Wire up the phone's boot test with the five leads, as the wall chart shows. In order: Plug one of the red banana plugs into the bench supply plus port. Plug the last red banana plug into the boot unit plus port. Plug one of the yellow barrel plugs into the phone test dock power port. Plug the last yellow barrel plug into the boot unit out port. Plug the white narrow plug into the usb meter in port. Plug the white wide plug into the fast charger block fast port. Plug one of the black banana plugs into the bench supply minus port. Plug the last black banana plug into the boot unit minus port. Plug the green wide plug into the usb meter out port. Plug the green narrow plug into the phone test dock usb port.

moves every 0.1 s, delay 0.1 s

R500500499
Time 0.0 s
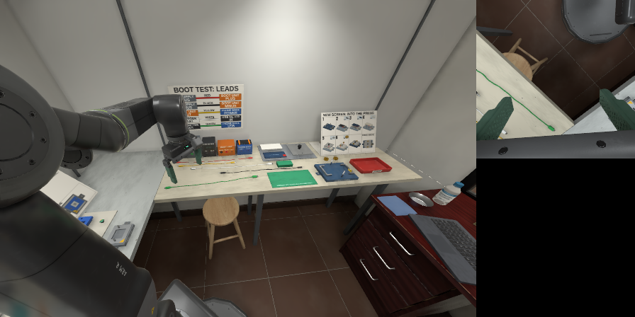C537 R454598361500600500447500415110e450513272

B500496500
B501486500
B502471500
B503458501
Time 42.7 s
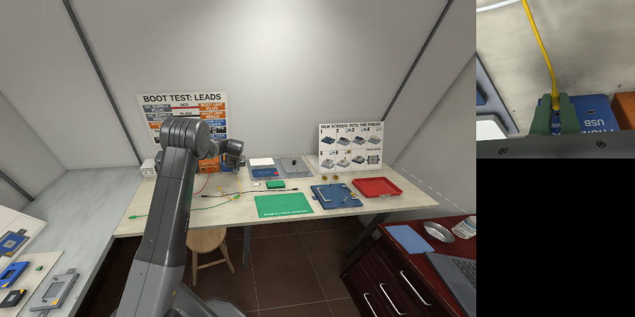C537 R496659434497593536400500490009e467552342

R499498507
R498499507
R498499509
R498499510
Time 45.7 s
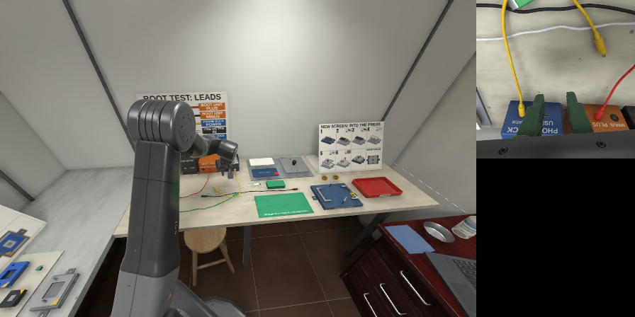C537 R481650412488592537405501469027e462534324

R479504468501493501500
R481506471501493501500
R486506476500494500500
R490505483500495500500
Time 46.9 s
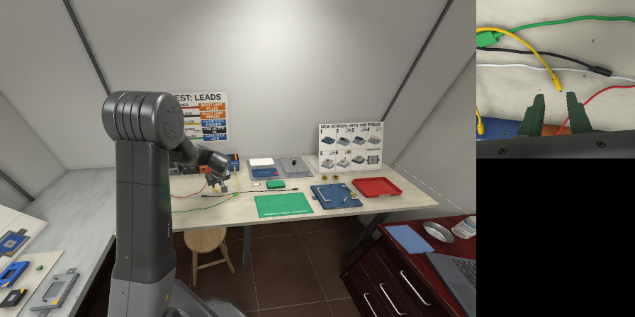C537 R472656399481592535412500452027e460532321

R496517505501490501500
R496517504501489500500
R495517504500489500500
R496513503500491500500
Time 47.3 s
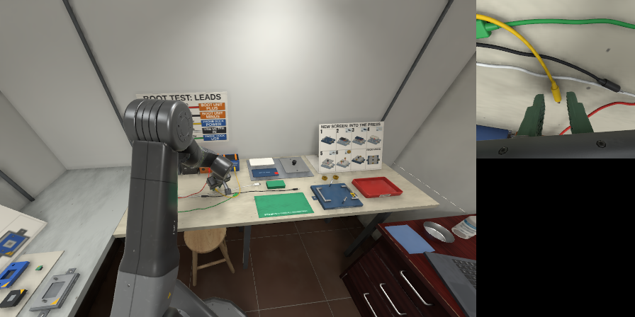C537 R470664401475591532421500439027e462537328

R497508501500493500500
R499503500500496500500
hold
hold
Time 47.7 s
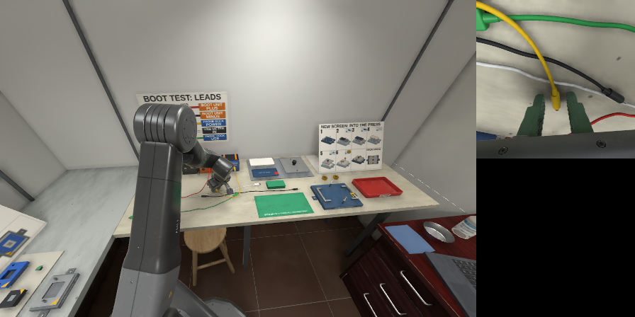C537 R469666402473591530425500434027e462539330

R499499499500500500473
hold
hold
R500499499
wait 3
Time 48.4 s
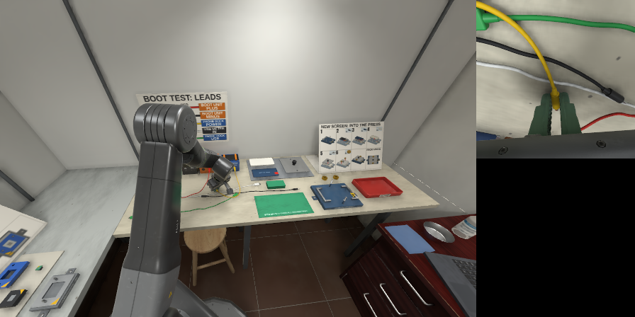C537 R469666402473591530425500434010e462539330

hold
R500491500500504500500
R500481502500509500500
R499475507500512500500
R498474513500514500500
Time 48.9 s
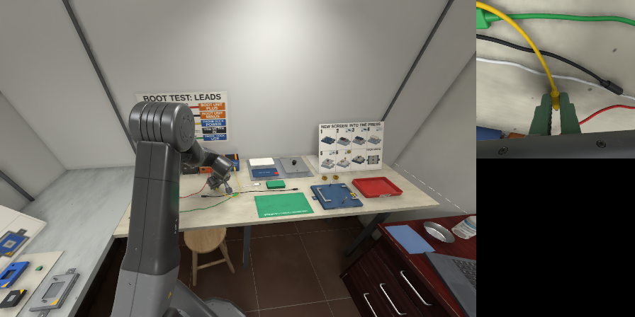C537 R469661403476591532419500441010e460536326

R497478520500515499500
R496484526500516499500
R496494530500516500500
R496502531500515500500
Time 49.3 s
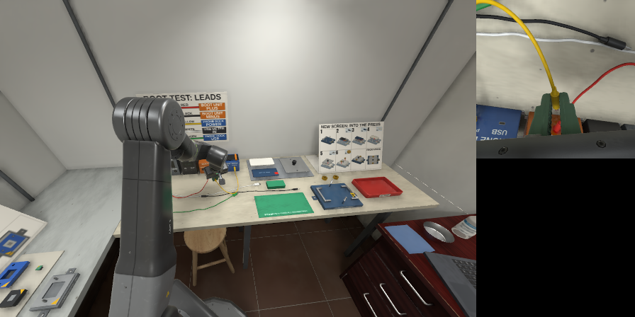C537 R468653413484592536408500461010e456536327

R497507530501515500500
R497510528501515500500
R498511522500514500500
R498509516500511500500
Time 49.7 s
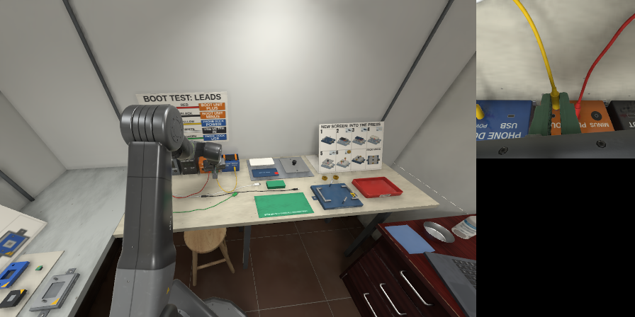C537 R467657426493592539402500482010e453543335

R499504508501506500500
hold
hold
hold
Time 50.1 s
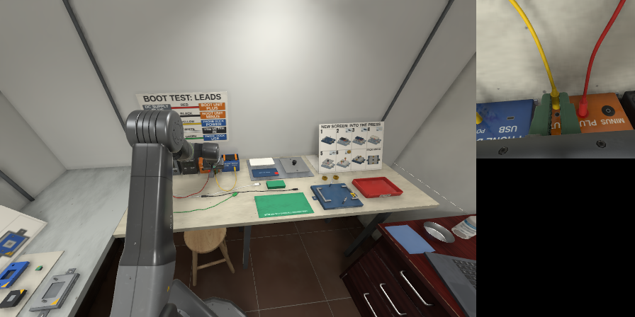C537 R467659429496592540400500490010e452545337

hold
R500499503499500500500
R500499506498500499500
R499500508
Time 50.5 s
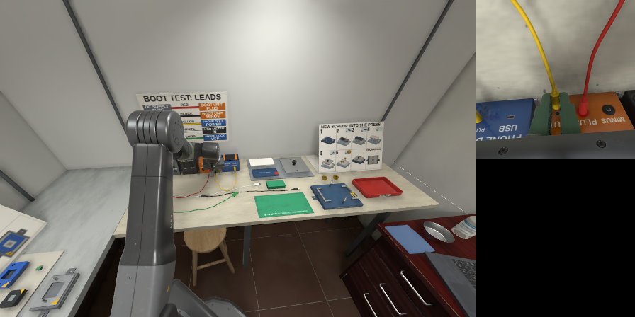C537 R467659431496592538400500490010e452546338

R499500507500500500500
R499499507
R499499507
R499499509
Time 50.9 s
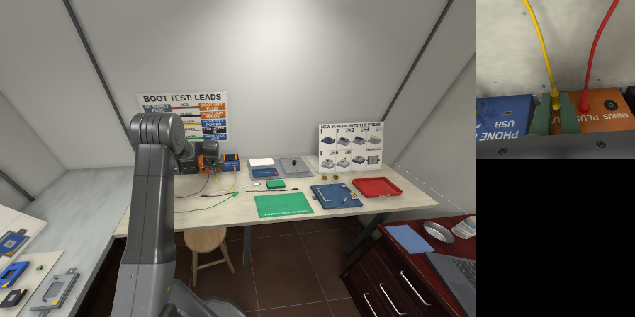C537 R466659433496593537400500490010e452548340

R499499510
R499499509
hold
hold
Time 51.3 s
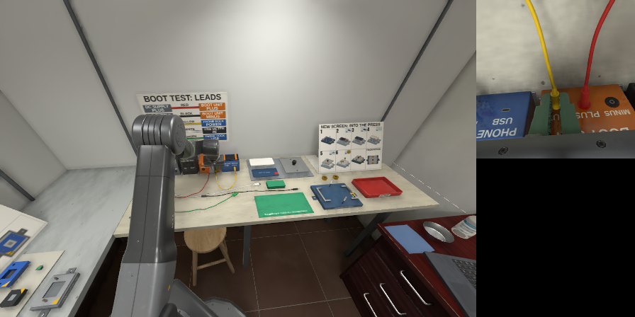C537 R466659435496593537401500490010e452549341

R500499502
R500499499
R500499498
hold
hold
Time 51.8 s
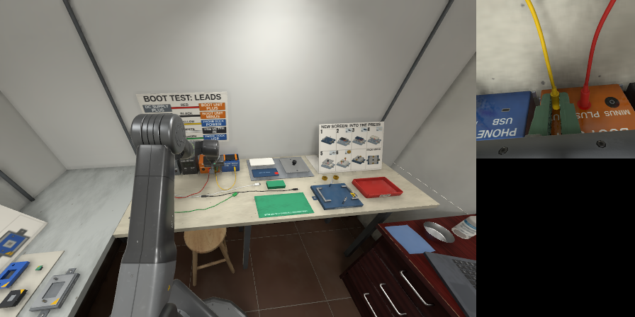C537 R466659434496592538400500490010e452548340

hold
hold
R500498498
hold
hold
R500498498500500500513
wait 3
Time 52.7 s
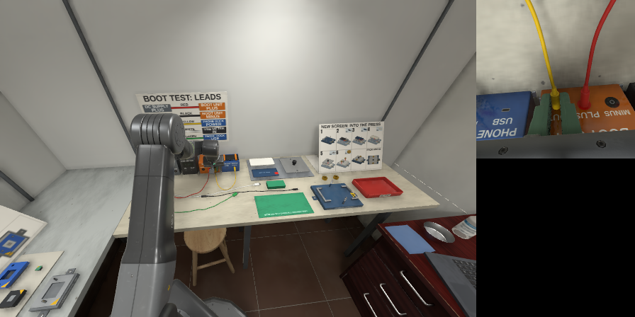C537 R466659434496592538400500490023e452548340

hold
hold
R499496496500498500500
R498488493500494500500
R493481487501490500500
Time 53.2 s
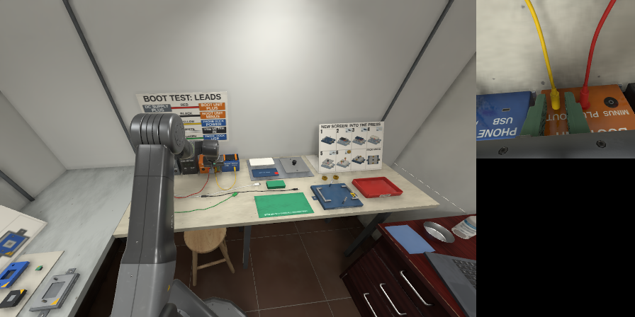C537 R466658433495592538401500488023e452546338

R486477482501487500500
R477478477500486500507
R470482474500485500500
R465488473500485500500
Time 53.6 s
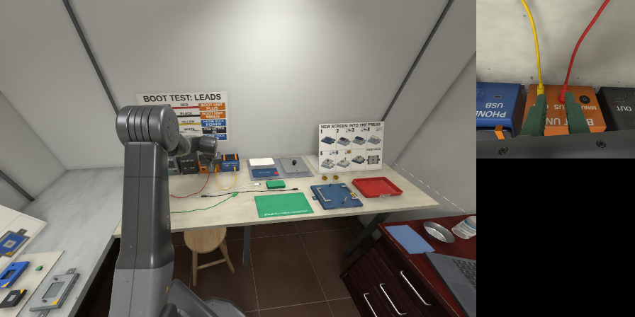C537 R458649425488592537405500469023e450538329

R464492473500485501500
R462496473500485501500
R462498473500486500500
R462501473500486500500
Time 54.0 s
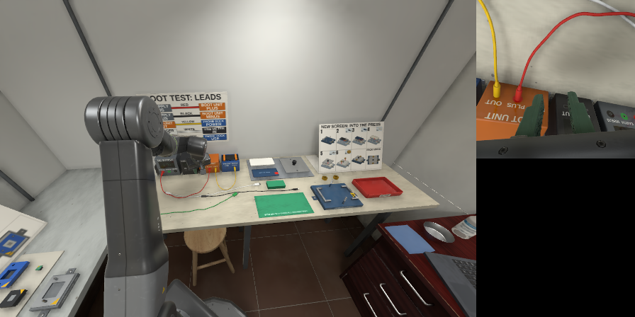C537 R442646414480592534414500448030e444532322

R462503474500485501500
R462505475500485501500
R462507475500485500500
R464508475500485500500
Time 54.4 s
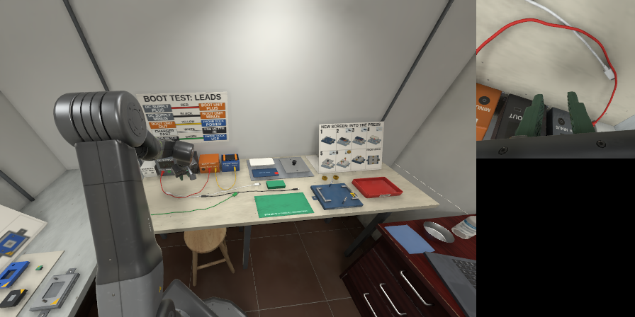C537 R426648403473592529428501431030e439530318

R468509477500486501500
R475508481500487501500
R481507486500488501500
R488504490500492500500
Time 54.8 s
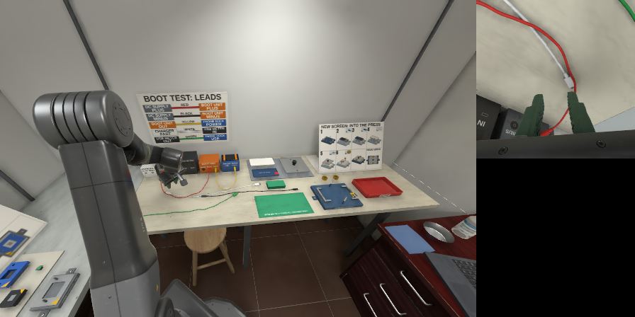C537 R413652395467592523444500417030e435530317

hold
hold
hold
R500500499
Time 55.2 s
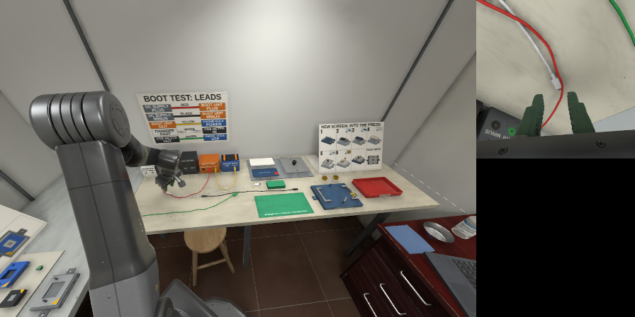C537 R411653393466592521448500415030e434530317

R497501504500498501493
R491503513500496501500
R488506520500493500500
R486509521500491500500
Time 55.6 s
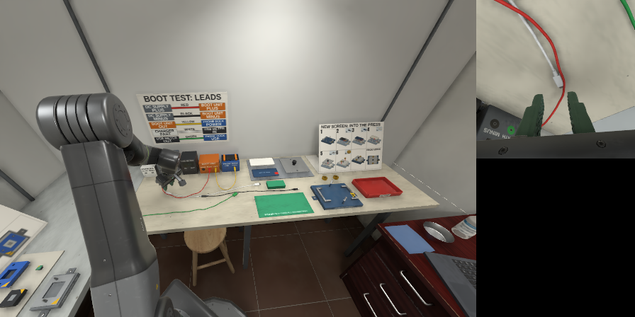C537 R408654397464591520452500412030e433534322

R487512519500490500500
R489515516500490500500
R492516512500490500500
R496516507501492501500
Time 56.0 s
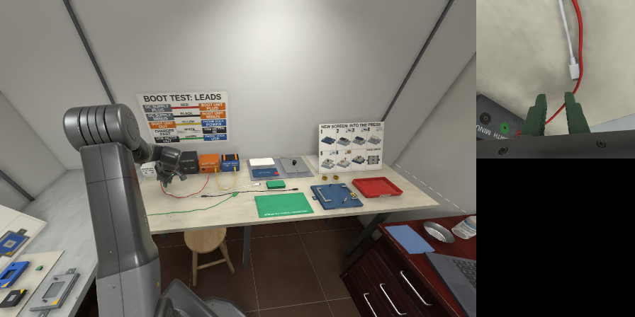C537 R403660405462592513465499406023e430542331

R497512498501495501500
R497506489
R495501483
R495499482500500500500
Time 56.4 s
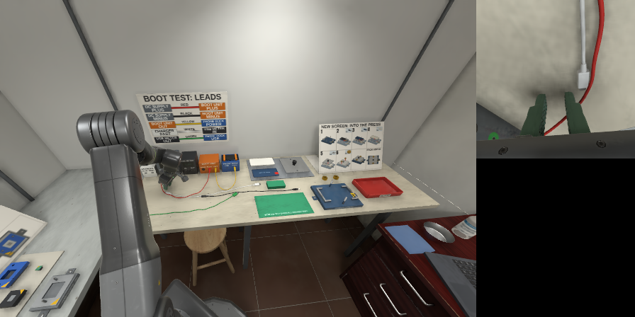C537 R401665404461591511472500404023e429543332

R497499483
R499500485
R502500489
R507501493
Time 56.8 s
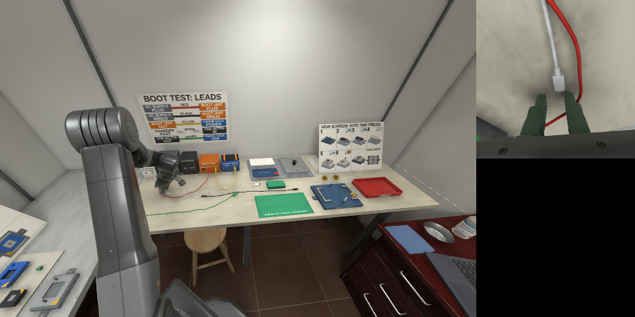C537 R400665397461591511471500404022e429541329

R510502496
R511502496
R510501497
R508500497
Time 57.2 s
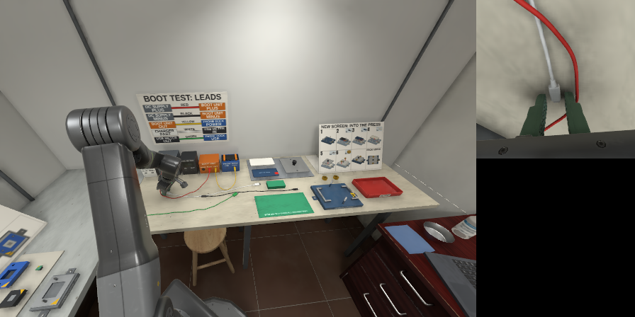C537 R404666396461591511472500404022e431540329

R504500497
hold
R501499499
R501499499500500500478
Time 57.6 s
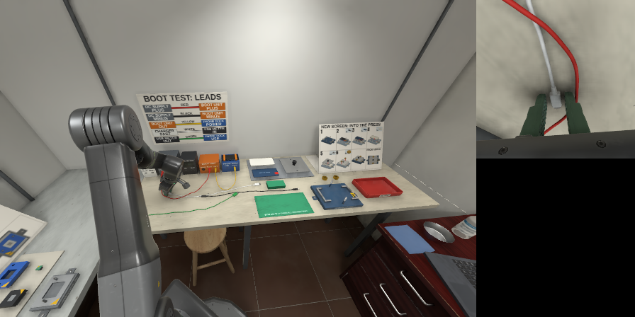C537 R406667395461591511472500404022e431540329

hold
hold
hold
hold
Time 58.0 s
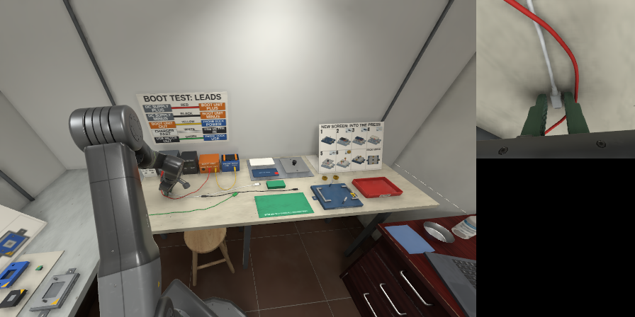C537 R406667395461591511472499404012e431540329

hold
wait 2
R501491500500505500500
R502482502500511500500
R504478504500515499500
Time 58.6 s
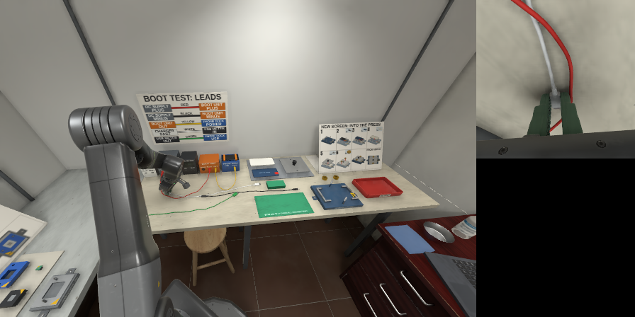C537 R406664396461591513466499406012e432538327

R506480507500517499500
R508482511500518500500
R510485513500519500500
R512488515500519499500
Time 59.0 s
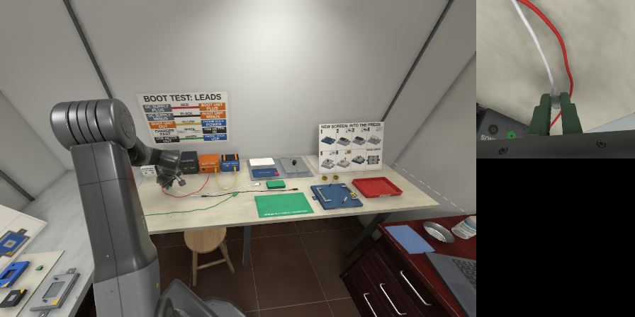C537 R409656400466592522443499418012e433534322

R513491516500519499500
R513494517500519500500
R513497518501518500500
R513500518500518499500
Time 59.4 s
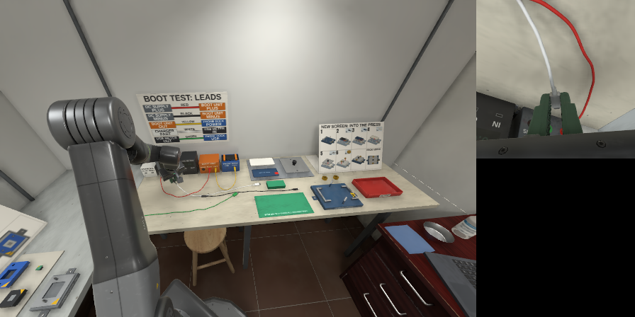C537 R414653408475592530422499437012e433535323

R512502518500519499500
R511503518500519500500
R511504517500519500500
R510506518500519500500
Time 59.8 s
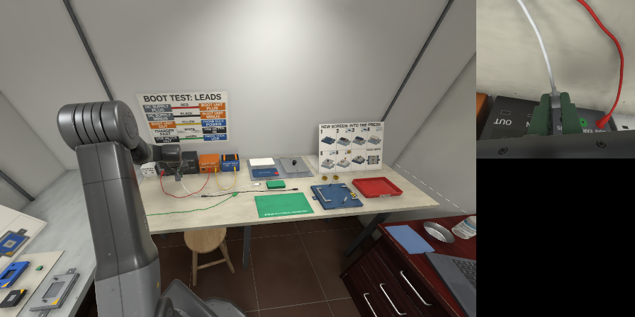C537 R420654416484592535408499461012e432538327

R508508518500518499500
R505509516500516499500
R502507513501513500500
R501504507501507500500
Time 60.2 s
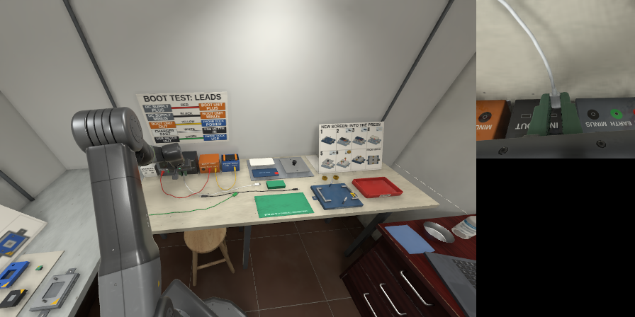C537 R422658424495593537401500486012e429544332

hold
hold
R501498499
hold
R500498503501500500500
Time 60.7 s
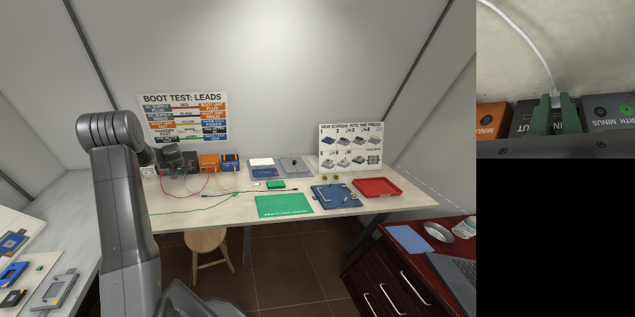C537 R423659425496592538401500490012e429544333

R500498506502500501500
R500498507
R500499506501500500500
R499499505
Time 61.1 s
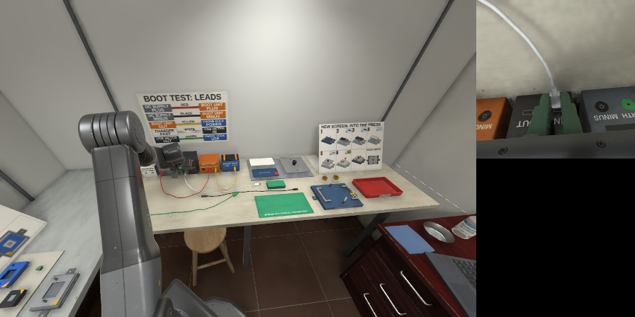C537 R423659428495592539401499490012e429545334

R499499506
R499499508
R499499509
R499499509
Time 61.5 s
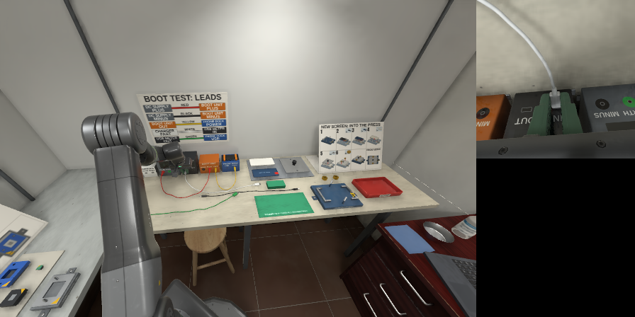C537 R422659430496592539401500490012e429547336

hold
hold
R500499502
R500499499
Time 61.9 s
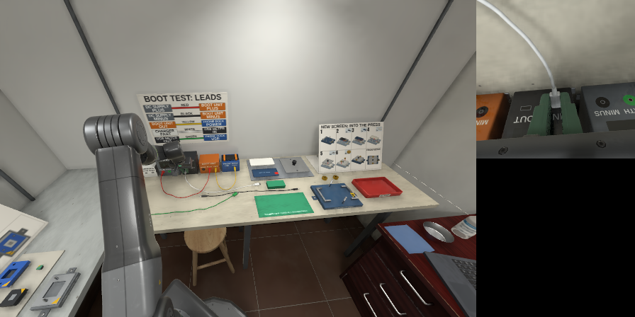C537 R422659431496592538401500490012e429547336

R500499498
hold
hold
R501499499500500500513
hold
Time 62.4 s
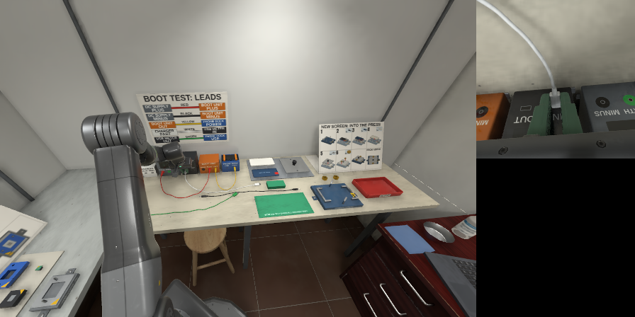C537 R422659430496592540401500490012e429546335

hold
hold
hold
R500499498
R502495496500502500500
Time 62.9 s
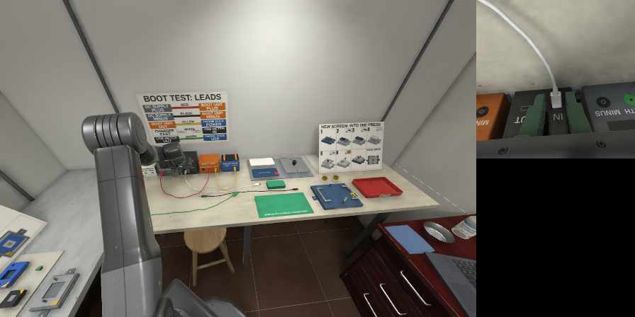C537 R422659430496592540401500490025e429546335

R506488494500506500500
R514484491500510500500
R525484489500513500500
R536485488500514500507
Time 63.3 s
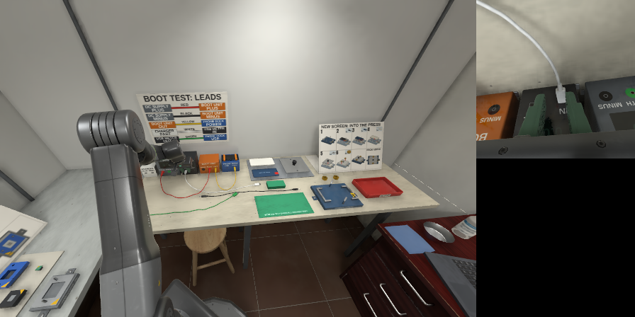C537 R427654427500592540400500501025e432542331

R546488488500515500500
R551491488500515499500
R553494489500515499500
R553496489500515500500
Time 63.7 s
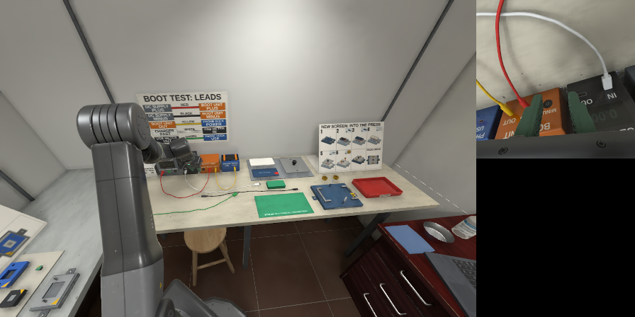C537 R447650423509592539403500523032e440537328

R553497490500515500500
R553498490500515499500
R553500490500514499500
R552500491501514500500
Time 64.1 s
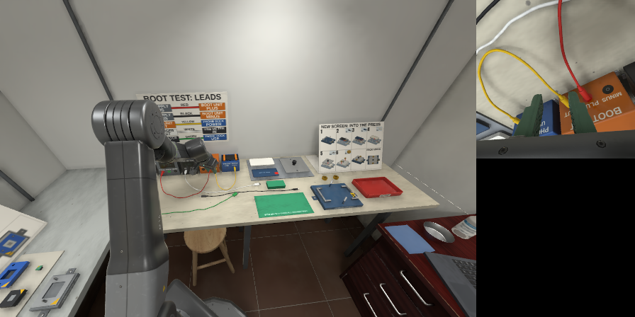C537 R470649419518592536410500544032e449536328

R552500491501515500500
R553501490500515499500
R553502491500515499500
R552502491500515500500
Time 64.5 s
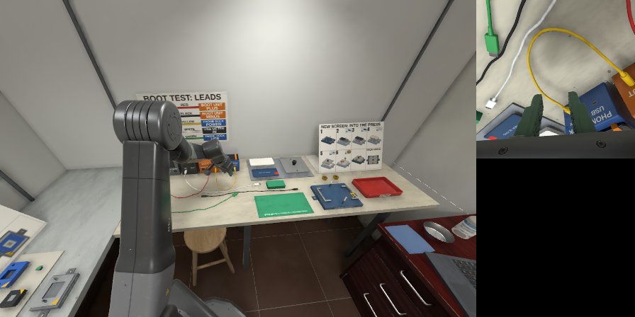C537 R493650415525592532422500563032e459538329

R552503490500515500500
R548503491500515499500
R540504492500515499500
R531503494500513499500
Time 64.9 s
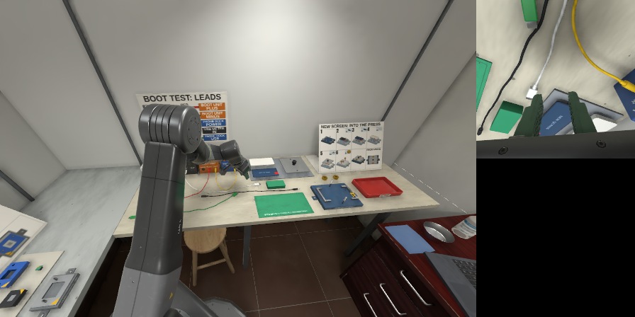C537 R514651411532592525438500579032e467541331

R523504495500511500500
R514502496500508500500
R505500498
hold
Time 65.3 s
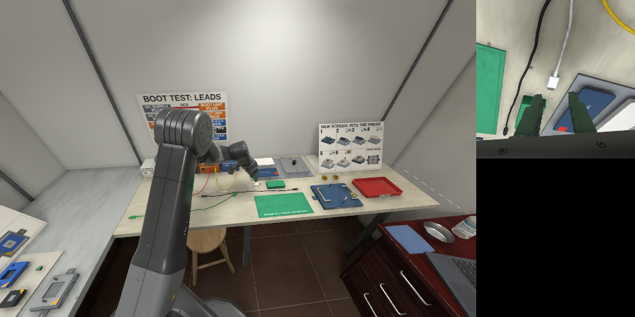C537 R523653410535592520451500587032e470543332

R500500499
R500500499
hold
hold
